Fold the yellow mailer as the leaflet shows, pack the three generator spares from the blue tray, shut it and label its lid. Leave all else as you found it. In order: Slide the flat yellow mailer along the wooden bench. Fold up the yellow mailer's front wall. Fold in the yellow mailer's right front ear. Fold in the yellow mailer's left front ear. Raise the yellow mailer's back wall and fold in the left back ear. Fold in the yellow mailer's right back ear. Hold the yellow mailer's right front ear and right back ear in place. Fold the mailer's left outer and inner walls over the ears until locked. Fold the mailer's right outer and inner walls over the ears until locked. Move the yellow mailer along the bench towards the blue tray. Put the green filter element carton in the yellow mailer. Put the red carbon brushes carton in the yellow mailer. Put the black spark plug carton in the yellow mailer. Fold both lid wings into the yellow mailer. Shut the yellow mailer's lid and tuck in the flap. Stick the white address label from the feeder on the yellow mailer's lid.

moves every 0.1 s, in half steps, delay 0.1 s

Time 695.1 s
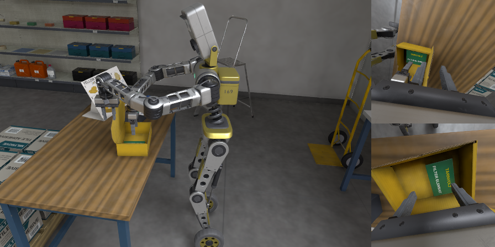C528 R431703606500600500501500400087e457638670 L407667566500600509400500498035e468630527

R531504623
R532506626501504498500e528492621
R532506626e539490619
R533504624501504498500e550488616
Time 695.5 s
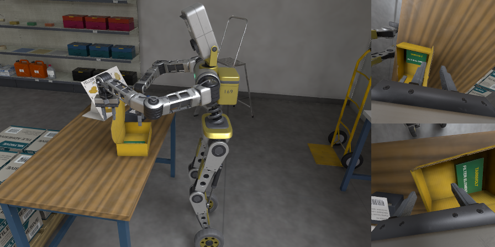C528 R437703632499600500499500400087e460637696 L407667566500600509400500498035e468630527

R533506624e557488607
R531504623501502498500
R529506622501504498500
R531508623
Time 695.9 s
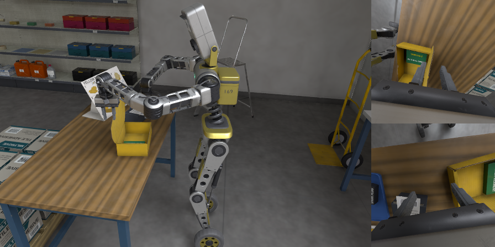C528 R444704658500600500497499400087e472634720 L407667566500600509400500498035e468630527

R532514622500504500500
R530520621
R530524621501502498500
R530524621501504498500
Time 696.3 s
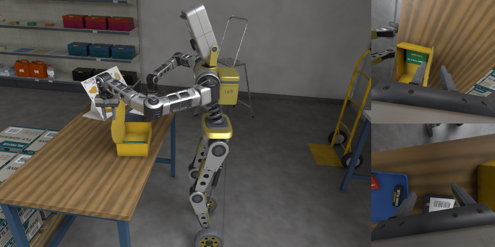C528 R449707681499600499495499400087e491633737 L407667566500600509400500498035e468630527

R529522620
R529522620502504501500
R529522620
R530524621
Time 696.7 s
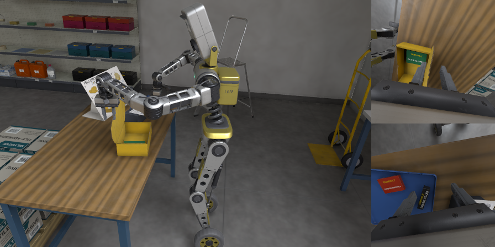C528 R456712710500600500492500400087e510630746 L407667566500600509400500498035e468630527

R530522621500504500500
R529522615
R524518596
R517512569501502498500
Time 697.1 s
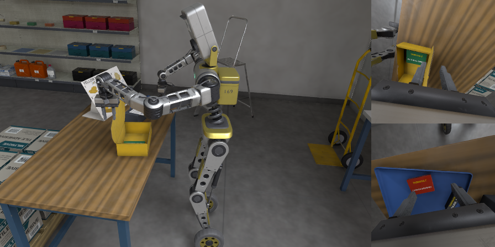C528 R461716732500600499490499401087e523627748 L407667566500600509400500498035e468630527

R509506536
hold
R499500502
hold
R498502499
R498516499
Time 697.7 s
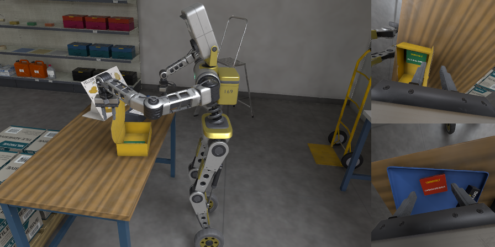C528 R464718742500600500489500401087e525626749 L407667566500600509400500498035e468630527

R498532499
R500540500
R500540500
R500532500
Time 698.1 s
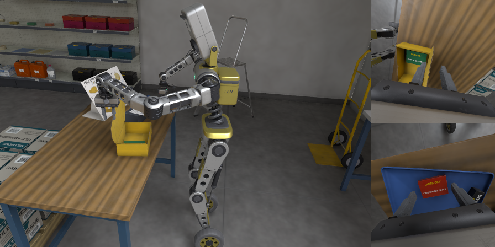C528 R463723742500600500489500401087e522628748 L407667566500600509400500498035e468630527

R500522500500500500497
hold
R500502500500500500497
R500500500
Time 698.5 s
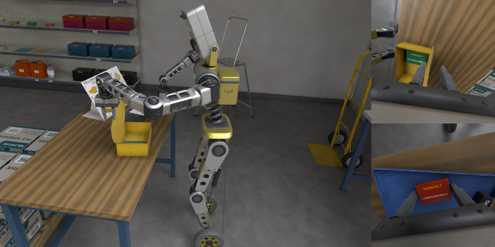C528 R463729742500600500489500401084e520630748 L407667566500600509400500498035e468630527

R500500500502500501497
hold
R500500500500500500497
hold
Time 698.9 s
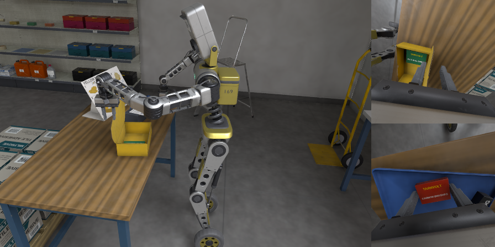C528 R463729742500600500489500401077e520630748 L407667566500600509400500498035e468630527

R500500500500500500497
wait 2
R500500500500500500497
hold
R500500500500500500496
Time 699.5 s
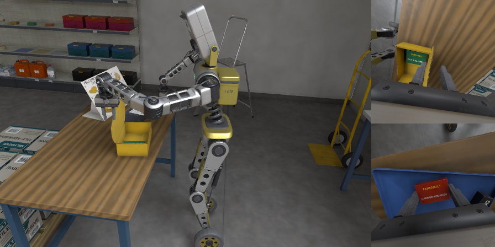C528 R463729742500600500489500401071e520630748 L407667566500600509400500498035e468630527

R500500500500500500509
R500496500
R500476500
R499452495
R491436472500490500500
R483432443500478500500
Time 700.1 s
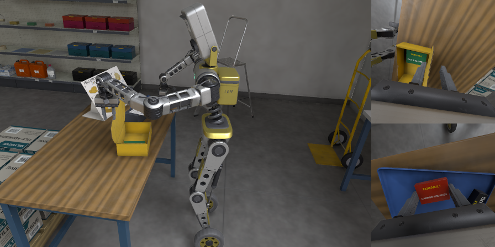C528 R463724741500600500489500401072e522628748 L407667566500600509400500498035e467630527

R474448415500466500500
R470468398498460499500
R468478390498456499500
R468478390500456500500
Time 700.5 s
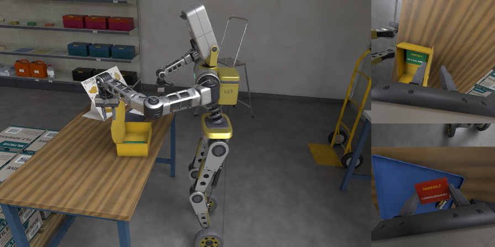C528 R459713728500600500507500400072e520628748 L407667566500600509400500498035e468630527

R466478389500456500500
R466478389500458500500e423514477
R468478390500458500500
R467478392500458500500
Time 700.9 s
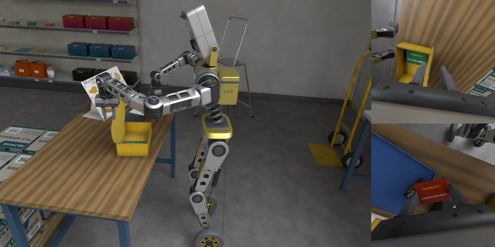C528 R453709704500600500539500408072e506632744 L407667566500600509400500498035e467631527

R468482390498456499500
R468484390498456499500
R466490389499456502500
R467496387499458502500
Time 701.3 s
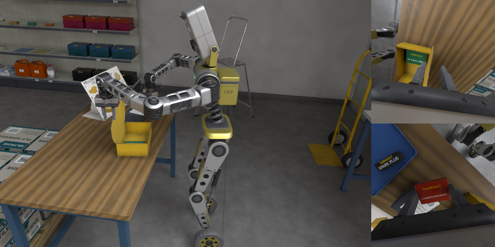C528 R446704681500600500566500425072e487635734 L407667566500600509400500498035e467631527

R467500387500458500500
R466500389500456500500e429508413
R466500389499456502500e436504408
R467500387499456502500e442498402
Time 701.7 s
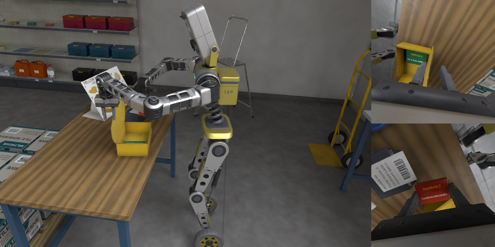C528 R438704654500600500588500453072e471638717 L407667566500600509400500498035e467631527

R469500388500456500500
R466502389500456500500
R469512393499458502500
R473528405499464502500
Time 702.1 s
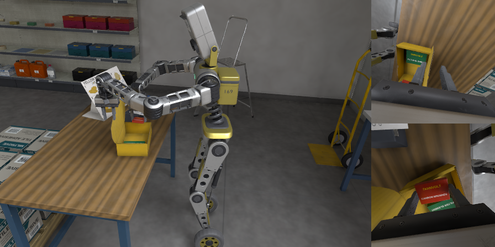C528 R431704630500600501599500484072e460638695 L407667566500600509400500498035e468630527

R482564440499478502500
R493596477
R498594499497498501500
R501572503
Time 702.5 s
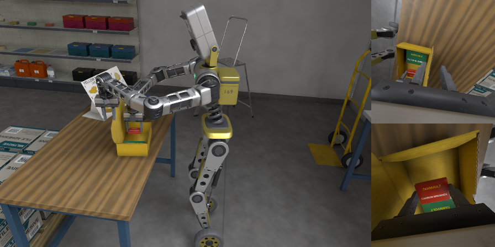C528 R428716616500600500600500502072e459645679 L407667566500600509400500498035e468630527

R501550503e504518489
R499536502
R497518501
hold
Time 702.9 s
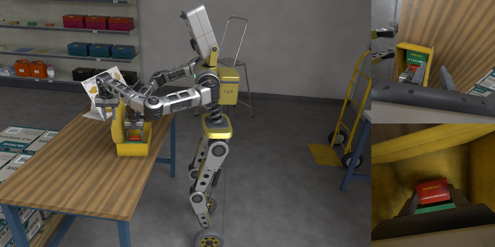C528 R428727616500600499600500502072e461650677 L407667566500600509400500498035e468630527

hold
R502500501502500501510
R500500500502500501509
hold
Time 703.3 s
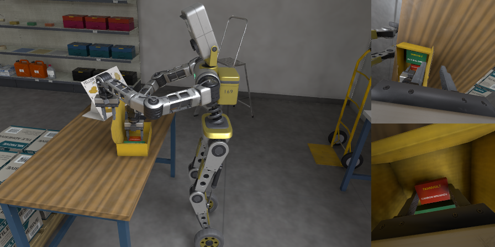C528 R428729616500600500600500502074e461651676 L407667566500600509400500498035e468630527

hold
hold
hold
R500472500
R500442500
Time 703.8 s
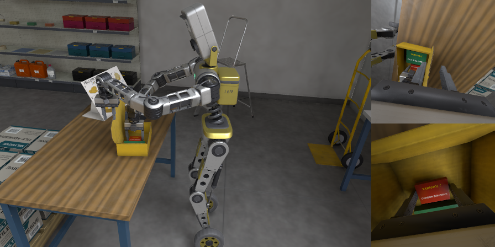C528 R428728616500600500600500502081e461651676 L407667566500600509400500498035e468630527

R499408502
R505392508501500498525
R519408539501506498500
R535442577500512500500e509466594
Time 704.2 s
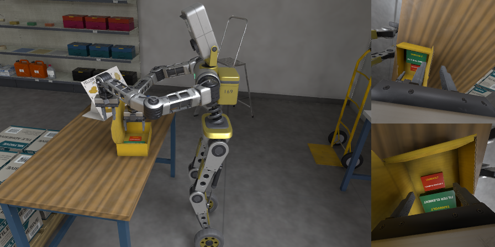C528 R428709617499600500600501502106e459643681 L407667566500600509400500498035e468630527

R546476607498514499500e524478615
R551494617499516497500
R555504619501516498500
R555506619501516498500
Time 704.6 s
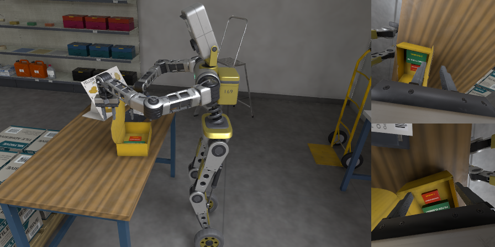C528 R438703640499600499600501491106e463638703 L407667566500600509400500498035e467630527

R556504620501518498500
R556504620501518498500
R555504619501516498500
R550506619501516498500
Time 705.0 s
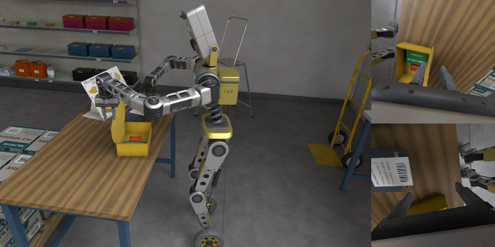C528 R449704665499600500598501479106e478636726 L407667566500600509400500498035e468630527

R533512620501520498500e595478566
R511520621500524500500e587480550
R483528618500526500500e563488531
R465538617501528498500e539498516
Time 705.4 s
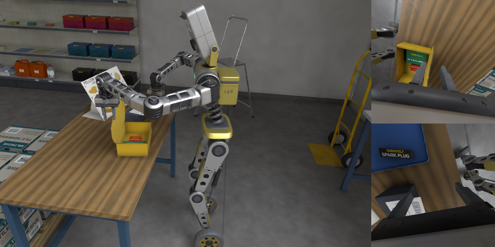C528 R454707690499600500593500464106e499632741 L407667566500600509400500498035e468631527

R456542613500528500500e521502508
R456540609500528500500e510504503
R464532591500524500500e500504500
R474522566502516501500
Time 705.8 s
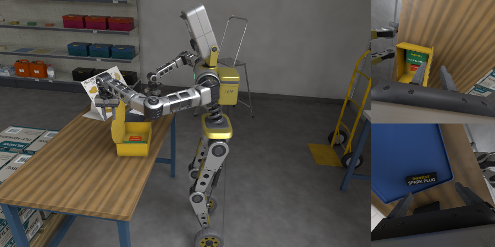C528 R446714711500600499585500448106e504632744 L407667566500600509400500498035e468631527

R485512533502508501500
R494504510
hold
hold
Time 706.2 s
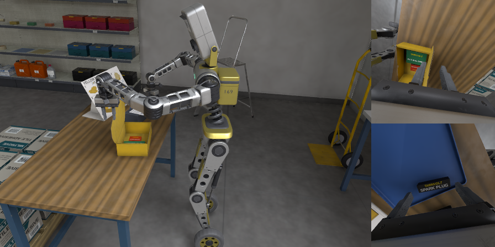C528 R442718720500600500581500441106e504633743 L407667566500600509400500498035e467631527

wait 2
R503516499
R504532500500502500500
R503542499
R501540498
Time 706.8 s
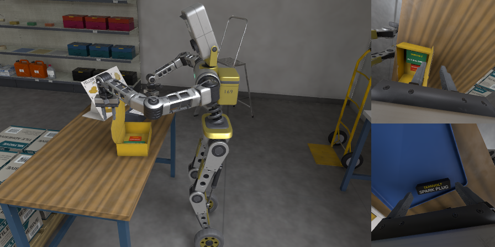C528 R442721720500600500581500441106e503634743 L407667566500600509400500498035e467631527

R500532500
R500522500500500500497
hold
R500504500500500500497
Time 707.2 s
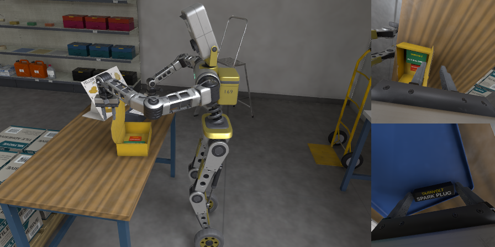C528 R443727720500600500580500441106e501637742 L407667566500600509400500498035e467631527

hold
R500500500500500500497
hold
R500498500500500500497
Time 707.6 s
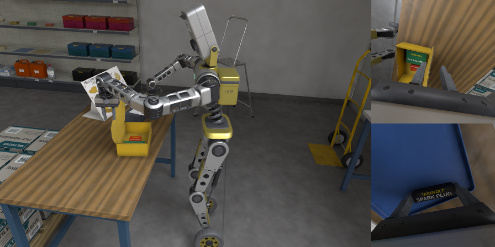C528 R442728720500600500580500441097e501637742 L407667566500600509400500498035e467631527

hold
R500500500500500500497
hold
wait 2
R500476500
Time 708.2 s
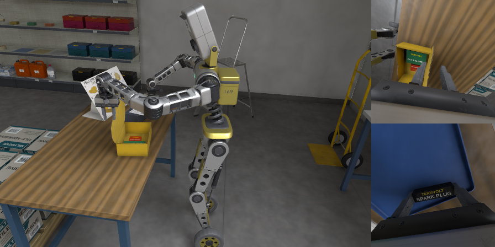C528 R442728720500600500580500441092e501637742 L407667566500600509400500498035e467631527

R500450496500498500500
R493428473500492500500
R485422447500484500500
R478432419500476500500
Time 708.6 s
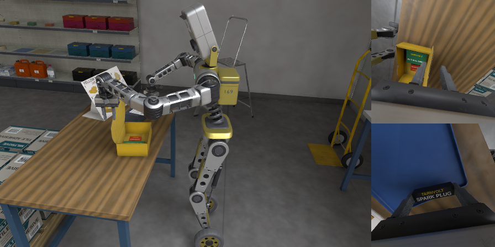C528 R442719718500600500582500442092e503634743 L407667566500600509400500498035e467631527

R474448403500470500500e454494479
R475456394500468500500e440492471
R474460391500468500500
R478474389500472500500
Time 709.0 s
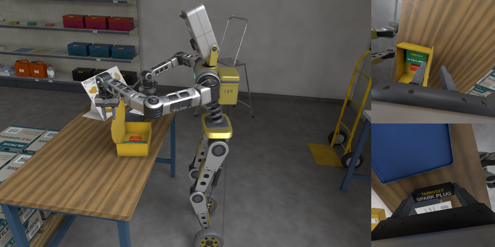C528 R437707699500600500592500460092e494632739 L407667566500600509400500498035e468630527

R482486386500476500500
R484496386500480500500
R485498384500482500500e431508433
R484500383498482499500e435506429
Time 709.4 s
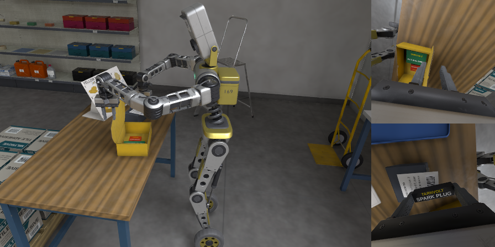C528 R433703675500600500598500478092e480634728 L407667566500600509400500498035e467630527

R485500384498482499500e440508422
R487500382500482500500e445512416
R485502384500482500500e449508409
R485510389499482502500
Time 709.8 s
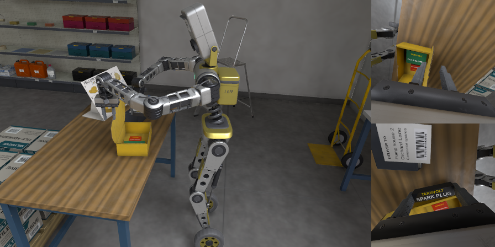C528 R431703650500600500600500491092e467636711 L407667566500600509400500498035e467630527

R488526400499484502500
R494564436
R498594476500496500500
R500592500
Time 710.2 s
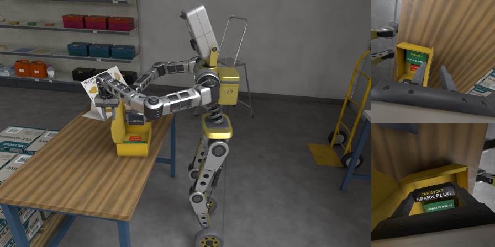C528 R428709629500600500600500502092e460640693 L407667566500600509400500498035e467630527

R499570502
R499548502
R501536503e503512495
R499520502
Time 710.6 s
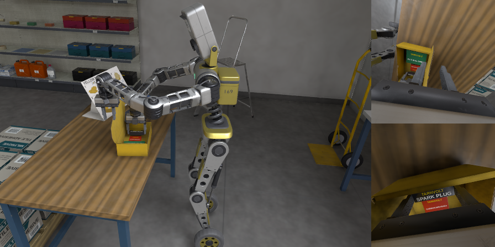C528 R428725629500600500600500502092e462649689 L407667566500600509400500498035e467630527

hold
hold
R500500500500500500510
hold
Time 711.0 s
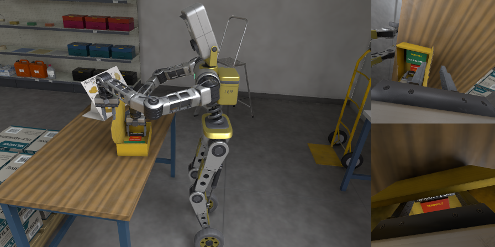C528 R428728629500600500600500502092e462649689 L407667566500600509400500498035e467631527

hold
hold
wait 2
R500474500
R500446500500500500460
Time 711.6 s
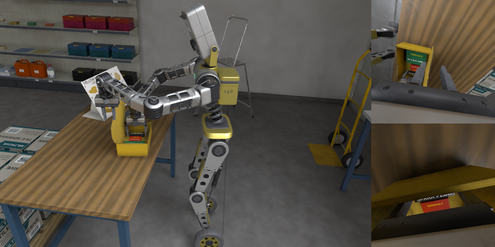C528 R428728629500600500600500502102e462649689 L407667566500600509400500498035e467631527

R500414500499500502460
R501394503500502500460
R501384517497514501468e496440537
R502390536495528501500e504440551
